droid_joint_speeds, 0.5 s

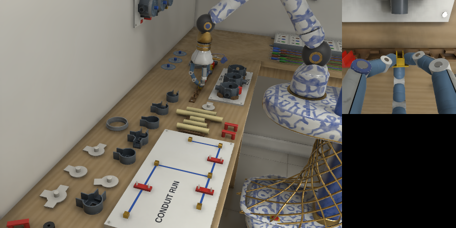R joints 5 29 23 105 -14 49 -35, 501 99 40, 0 0 -100, 52 86 0, 7, tips 0 -11 146, 13 8 146, -7 5 146. Torso joints 489. Base. Camera 255 1476 655, 22 -84 -49, -96 -28 5

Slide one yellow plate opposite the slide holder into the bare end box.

[0.11, -0.24, 0.06, -0.04, 0.13, 0.26, -0.14, 1.00, 0.000, 0.004, -0.001, -0.006, -0.005, -0.003, 0.005, -0.004, -0.003, 0.000, 0.000, 0.000, 0.000]
